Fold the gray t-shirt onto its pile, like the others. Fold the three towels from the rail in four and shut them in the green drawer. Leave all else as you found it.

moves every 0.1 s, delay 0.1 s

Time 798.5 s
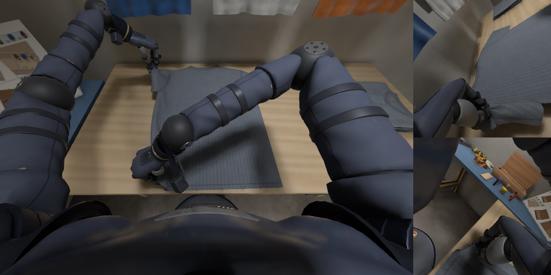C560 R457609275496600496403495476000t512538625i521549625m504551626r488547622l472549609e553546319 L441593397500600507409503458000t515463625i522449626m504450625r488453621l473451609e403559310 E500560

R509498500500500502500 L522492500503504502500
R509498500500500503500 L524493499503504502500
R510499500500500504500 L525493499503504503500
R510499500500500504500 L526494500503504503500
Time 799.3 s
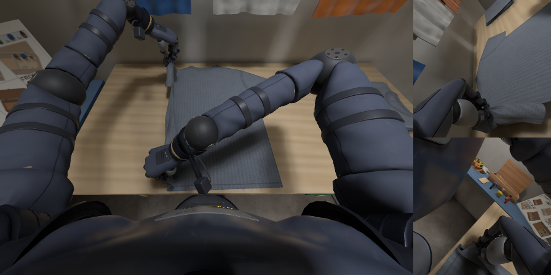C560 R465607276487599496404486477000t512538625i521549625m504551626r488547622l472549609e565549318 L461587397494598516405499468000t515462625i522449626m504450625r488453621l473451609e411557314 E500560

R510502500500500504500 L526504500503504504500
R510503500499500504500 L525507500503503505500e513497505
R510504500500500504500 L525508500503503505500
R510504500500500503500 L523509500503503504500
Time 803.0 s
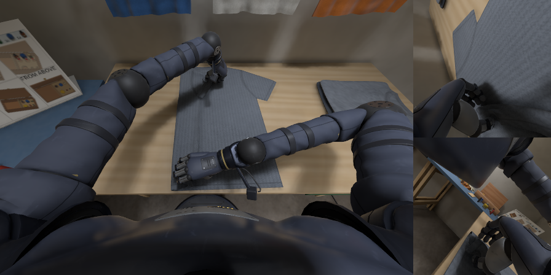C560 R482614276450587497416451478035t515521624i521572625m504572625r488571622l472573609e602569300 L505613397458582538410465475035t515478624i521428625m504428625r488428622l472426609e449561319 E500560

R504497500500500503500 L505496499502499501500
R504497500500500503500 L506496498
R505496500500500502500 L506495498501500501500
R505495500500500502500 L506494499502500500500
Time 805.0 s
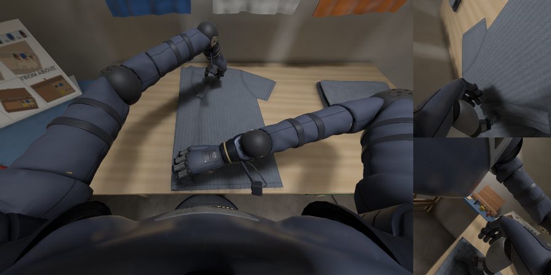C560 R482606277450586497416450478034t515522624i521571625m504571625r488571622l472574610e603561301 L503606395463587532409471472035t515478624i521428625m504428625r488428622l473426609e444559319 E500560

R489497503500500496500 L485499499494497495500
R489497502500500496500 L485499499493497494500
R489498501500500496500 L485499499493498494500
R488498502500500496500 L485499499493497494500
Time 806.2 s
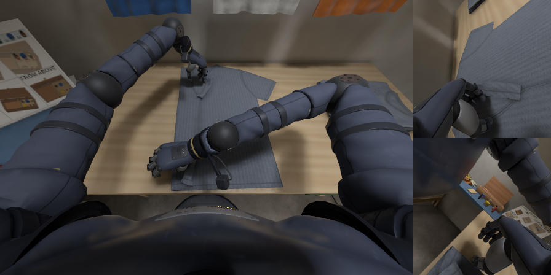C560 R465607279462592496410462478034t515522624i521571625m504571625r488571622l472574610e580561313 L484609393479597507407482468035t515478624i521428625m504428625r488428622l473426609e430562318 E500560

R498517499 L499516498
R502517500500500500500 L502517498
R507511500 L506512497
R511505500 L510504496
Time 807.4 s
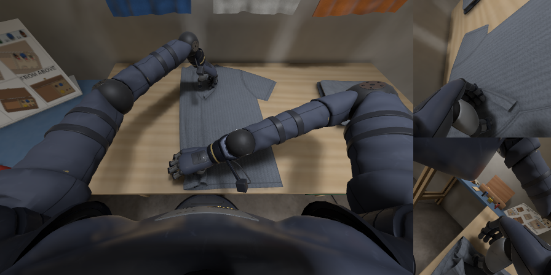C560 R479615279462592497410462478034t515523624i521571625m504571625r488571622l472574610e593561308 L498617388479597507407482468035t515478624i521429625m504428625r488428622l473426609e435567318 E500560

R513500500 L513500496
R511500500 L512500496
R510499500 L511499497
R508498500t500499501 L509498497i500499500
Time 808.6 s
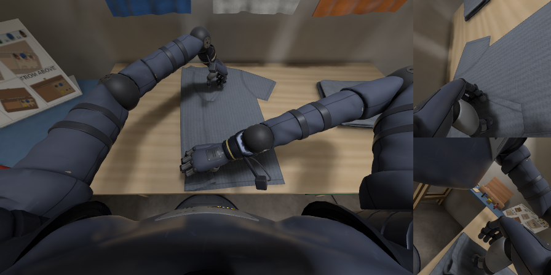C560 R488610279462592497410462478034t515522624i521571625m504571625r488571622l472574610e601548304 L507612385479597507407482468035t515478624i521429626m504428625r488428622l473426609e441563319 E500560

hold
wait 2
R504494506500502498500t500503500i500497500m500497500r500497500l500497500 L498496498500500499500
R508488512500503496500t500504500i500498500m500499500 L496492496500501498500
R510485515499504496500t501514497i500493499m500496499 L495490496499502498500
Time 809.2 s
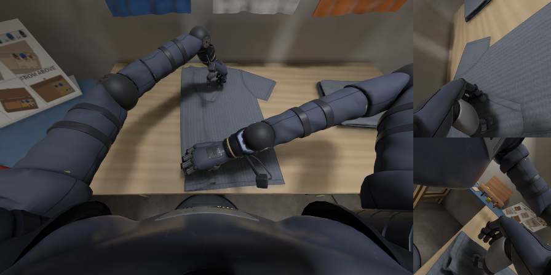C560 R489609281464593497409464479032t515523624i521570625m504570625r488570622l472572610e601546303 L507611384479598507407483468035t515478624i521429626m504428625r488428622l473426609e440563318 E500560

R510485515499504496500t500502500i500499500m500499500 L495489496499502498500
R511484517500504495500t501511497i500494498m500496499 L496488496500502498500
R512484518500505495500t500494502i500502501m500500501e473424486 L496488495500502498500
R513483520499506495500e465422479 L495488494499502498500
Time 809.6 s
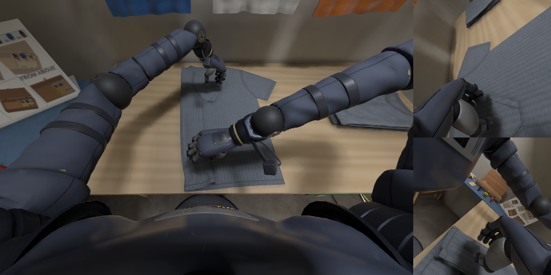C560 R494602288470595498406470485019t516532623i521565624m504567625r488568622l472571610e598523300 L505606382483598507405485472035t515478624i521429626m504428625r488428622l473426609e435563318 E500560

R513483520499506494500e472439476 L495488494499502498500
R513486519500505494500e491466479 L495489495500502498500
R513489518500505495500e505486484 L496492495500502498500
R514490518499505495500e511494487 L497492495499502498500
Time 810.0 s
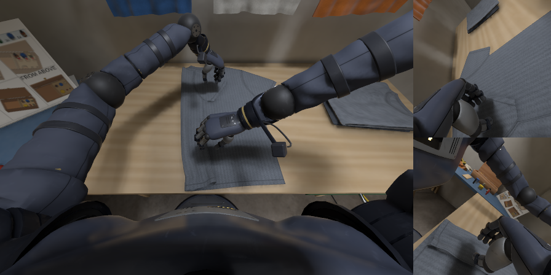C560 R501596297477597500403477493027t515526625i521568626m504568626r488568622l472571610e589498292 L503601380486599508404488475035t515478624i521429626m504428625r488428622l473426609e432562318 E500560

R513491519499505495500e512497489 L497492495499502498500
R513493521499505495500e511499491 L496492495499502498500
R516495523499506495500e513503493 L495493494499502498500
R518498525499506496500e515507495 L495493493500502498500
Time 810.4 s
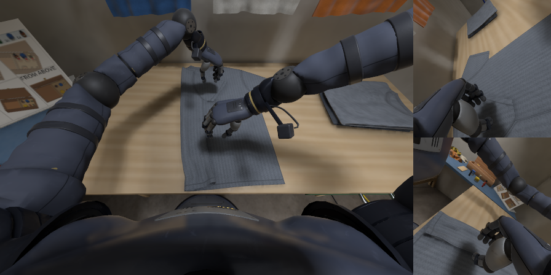C560 R507592306484599500401484501027t515525625i521568626m504568626r488568622l472571610e594497287 L501598378489599507403491478035t515478624i521429626m504428625r488428622l473426609e428562318 E500560

R520500527500505497500e516510496 L495494493500502499500
R520500528500505498500e515512497 L495494493499501499500
R520500528500505498500e514511497 L495493492499501499500
R521500528500505498500e512511498 L495493492499501499500
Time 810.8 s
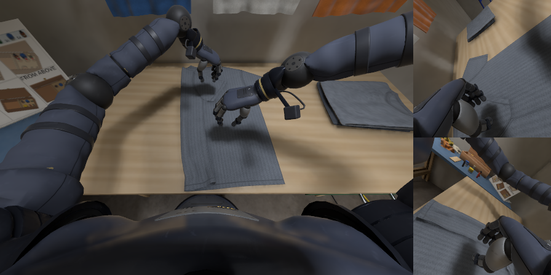C560 R516592317488599500401488509027t515525625i521568626m504568626r488568622l472571610e601501285 L499595375491599506402493480035t515478624i521429626m504428625r488428622l473426609e424562317 E500560

R521500529500504498500 L495493492499501499500
R521500530500504499500e509511500 L495494492499501499500
R522501530500505499500e512516501 L495494492499502499500
R523501530500505498500e513519501 L495494492
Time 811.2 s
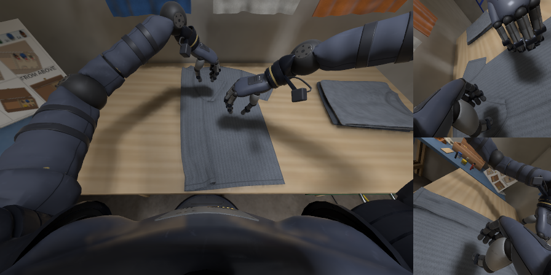C560 R525592330489599501402490516027t515525625i521568626m504568626r488568622l472571610e606506284 L497592371493600506402494482035t515478624i521429626m504428625r488428622l473426609e420562316 E500560

R523501530500505498500e511520502 L496494492499501499500
R522502530500505499500e510520503 L495494492499501499500
R522502530500505499500e508521505 L495494492499501499500
R522502530500505498500e507521505 L495495492499501499500
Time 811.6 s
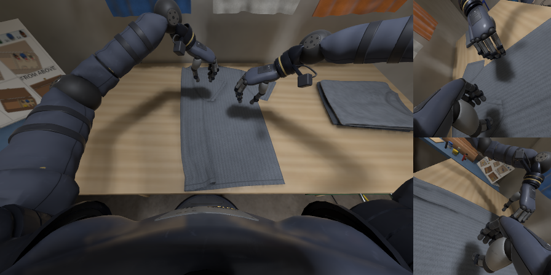C560 R536593343492600501403492523027t515525625i521568626m504568626r488568622l472571610e611515285 L495589367495600505401495484035t515478624i521429626m504428625r488428622l473426609e416562315 E500560

R522503530500504498500e505522506 L495496492498501499500
R522503531500504499500e503522507 L496496491
R522504530500505499500e501520508 L496496492499502499500
R523504529500505498500 L496496492
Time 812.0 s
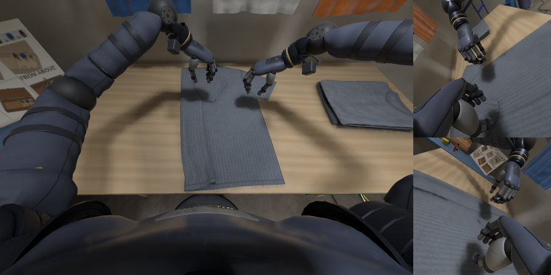C560 R546594357494600501405494530027t515525625i521568626m504568626r488568622l472571610e613525288 L493587364496600503401496485035t515478624i521429626m504428625r488428622l473426609e413562314 E500560

R522505529500505498500 L496496492499501499500
R520505528500504499500 L496497492499501499500
R520505528500504499500 L496498493
R521506528500504499500 L497498492499501500500
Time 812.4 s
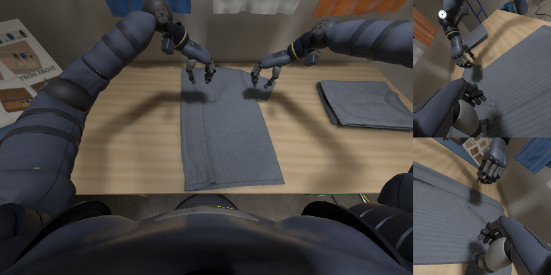C560 R555597369496600500407496537027t515525625i521568626m504568626r488568622l472571610e611530292 L492586360497600502401498487035t515478624i521429626m504428625r488428622l473426609e411562313 E500560

R520506526500504499500 L497498492499501499500
R520507525500504498500 L497498493499501499500
R519507525500504498500 L497498493499501499500
R517507524501504499500 L497498493
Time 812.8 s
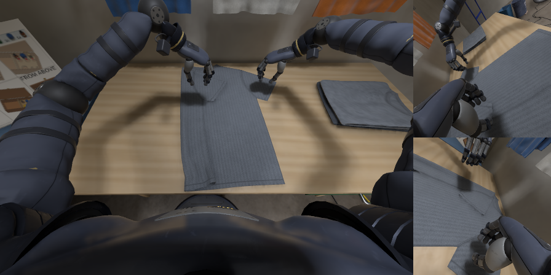C560 R565600381498600500409498542027t515525625i521568626m504568626r488568622l472571610e606534298 L490585357499600501401499489035t515478624i521429626m504428625r488428622l473426609e408563312 E500560

R517507523501503499500 L497499494500501499500
R517507522500503499500 L498499494
R516507521500503499500 L498499494499501500500
R515507520500503498500 L498500495499501500500
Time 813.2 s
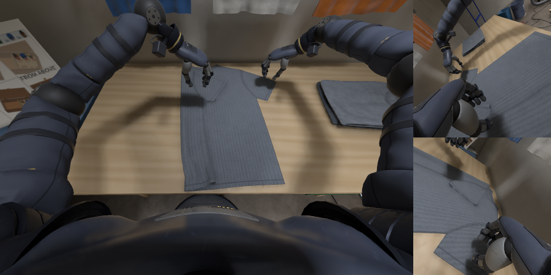C560 R572602391498600500411499546027t515525625i521568626m504568626r488568622l472571610e599540304 L489585354500600501401500490035t515478624i521429626m504428625r488428622l473426609e406563311 E500560

R512506517 L498500496
R510505514500502499500 L498500496500501499500
R509504510500502499500 L499499496
R505502505e471516511
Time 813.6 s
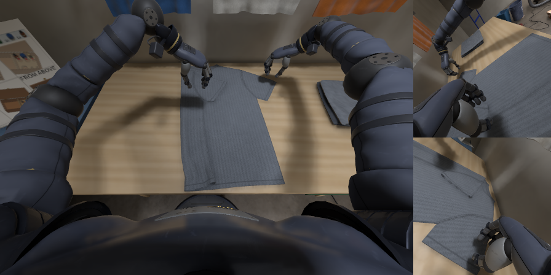C560 R578605397500600500413500549027t515525625i521568626m504568626r488568622l472571610e587548312 L488585353500600500400500491035t515478624i521429626m504428625r488428622l473426609e405564310 E500560

Re487507504 L500500499499500500500
hold
hold
hold
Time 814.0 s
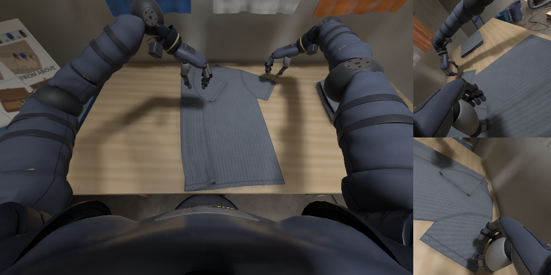C560 R578605398500600500413500550027t515525625i521568626m504568626r488568622l472571610e579552314 L488585352500600499400500491035t515478624i521429626m504428625r488428622l473426609e404564310 E500560

hold
R500500501500501500500 L505500493500501500500i500502500r500503500l500503500
Re505498498 L511500485500502500500t500491499i500506499m500502500
R500501499e510495497 L515501481500503500500t500497500i500503500m500503500
Re514493495 L516502479500503500500t500491499i500505499
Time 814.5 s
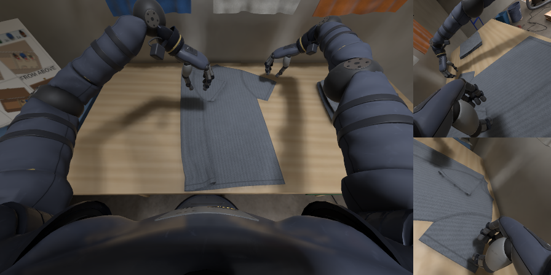C560 R578606398500600500414500550027t515525625i521568626m504568626r488568622l472571610e579552314 L491585349500600500400500493032t515477624i521431626m504429625r488430622l472428609e405564310 E500560

R500501499500501500500 L517502478500503500500t501483495i500509497m500506498
L518503477500503500500t500502500i500499500m500501500
R500501499500501500500 L519503476500504500500
L520503475500504500500
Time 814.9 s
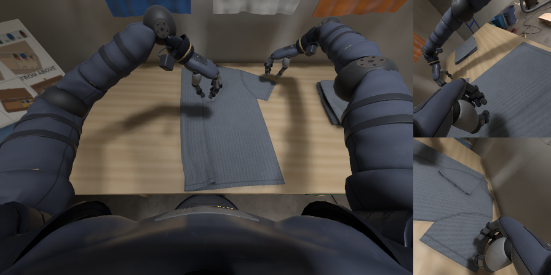C560 R578606398501600500414501551027t515525625i521568626m504568626r488568622l472571610e584550313 L498586340500600500400500497012t516463621i521438623m504434624r488431622l472429609e407566311 E500560

R500501499500501501500 L522504474500504500500e509500504
L522505473500504500500
R500501499501501500500 L523505473500504500500
R500501498501502500500 L524506472500504500500
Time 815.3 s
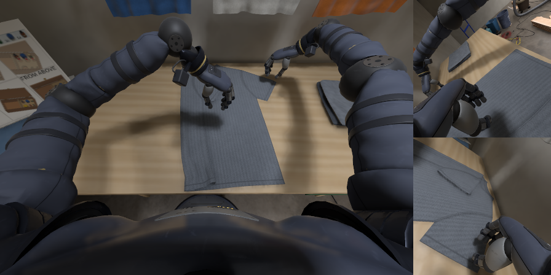C560 R578607398500600500415500552027t515525625i521568626m504568626r488568622l472571610e586550312 L507588328500600500400500504028t515475624i521432625m504432625r488431622l472429609e412566313 E500560

L525507471500505500500
R500501499500501500500 L525507471500505500500
R499502499 L525507473500504500500
R500502499500501500500 L525508473500504500500
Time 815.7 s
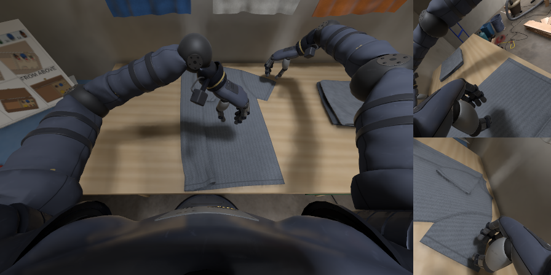C560 R578607397500600500416500554027t515525625i521568626m504568626r488568622l472571610e590548310 L518591316500600500401500511028t515475624i521432625m504432625r488431622l472429609e420568315 E500560

R501501498 L526509472500504499500
R501501498500501500500 L526509473499503499500
R500501498 L525510474499502500500
R499501499500501500500 L525511475499502500500
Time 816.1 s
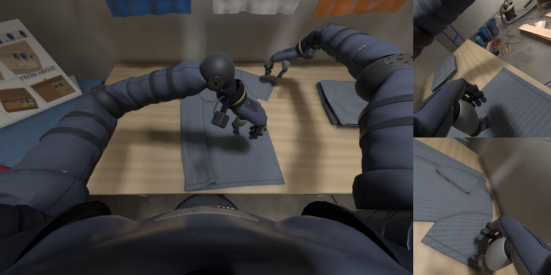C560 R578608397500600500417500555027t515525625i521568626m504568626r488568622l472571610e592547309 L529594304500600500401500516028t515475624i521432625m504432625r488431622l472429609e431571316 E500560

R500501499 L524511476
R500501499500501500500 L524512477500502500500
R500501499 L523512478500503500500
R500501499 L522512479499502499500e522503498
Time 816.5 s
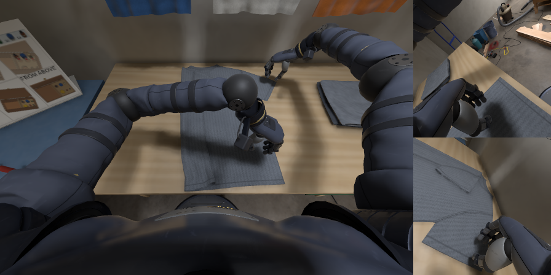C560 R578609396500600500417500556027t515525625i521568626m504568626r488568622l472571610e593547308 L540599293499600499402500519028t515475624i521432625m504432625r488431622l472429609e442573316 E500560

R500501498500501500500 L521512480499502499500e519493501
L520512482e518484503
R500501499 L519511483500501500500e518484502
L517511484499502500500e518493499
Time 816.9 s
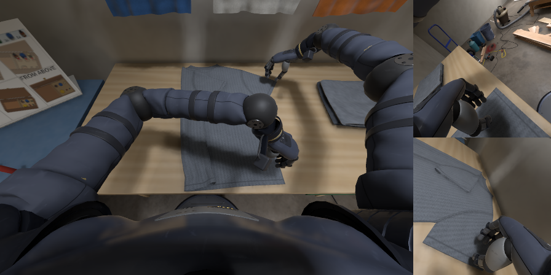C560 R578609396500600500418500557027t515525625i521568626m504568626r488568622l472571610e595546307 L549605284500600498402500522028t515475624i521432625m504432625r488431622l472429609e452570316 E500560

R500501499 L516510486
R500501499500501500500 L514509488500501499500
R500500499 L508505492
hold
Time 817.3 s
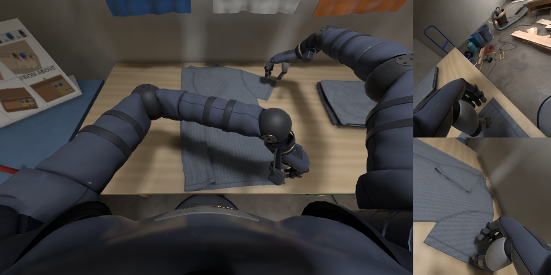C560 R578609395500600500418500558027t515525625i521568626m504568626r488568622l472571610e595546307 L556609278500600497403500524028t515475624i521432625m504432625r488431622l472429609e459569315 E500560

hold
hold
hold
R500503500 L500503500
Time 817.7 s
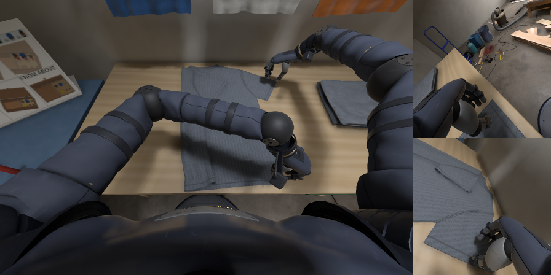C560 R578609395500600500419500558027t515525625i521568626m504568626r488568622l472571610e596546307 L557609277500600497403501524028t515475624i521432625m504432625r488431622l472429609e460570315 E500560

R499506499 L500506500
R499509499 L500508501499500500500
R499509500 L501509500
R499509500500499500500 L501510500
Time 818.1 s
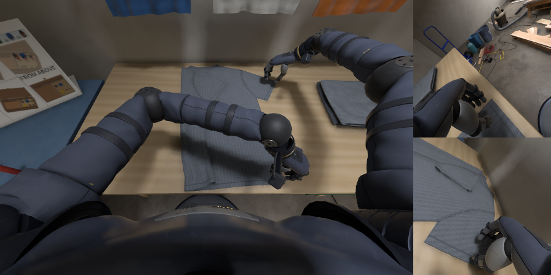C560 R578612395500600500419500558027t515525625i521568626m504568626r488568622l472571610e596547307 L557612278500600497403501524028t515475624i521432625m504432625r488431622l472429609e460571314 E500560

R499509500 L500510499
R499509500 L500509500
R499507500 L500507500
R499504500
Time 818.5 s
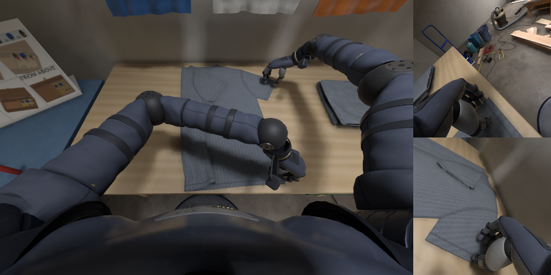C560 R578616395500600500418500557027t515525625i521568626m504568626r488568622l472571610e594550308 L557616277500600496403501524028t515475624i521432625m504432625r488431622l472429609e460573314 E500560

hold
hold
hold
R500501499 L500501500
R500502499 L500502500
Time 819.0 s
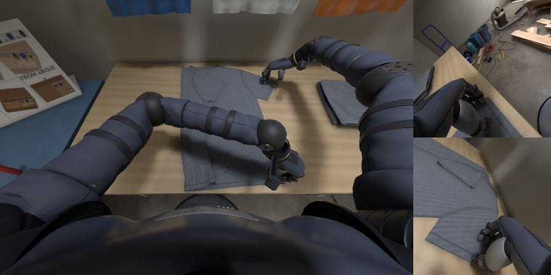C560 R578617395500600500418500557027t515525625i521568626m504568626r488568622l472571610e594550308 L557617277500600496403501524028t515475624i521432625m504432625r488431622l472429609e459574314 E500560

R500503500 L500503500
R500503500 L500504500
R500504500 L500504500
R500504500 L499503500
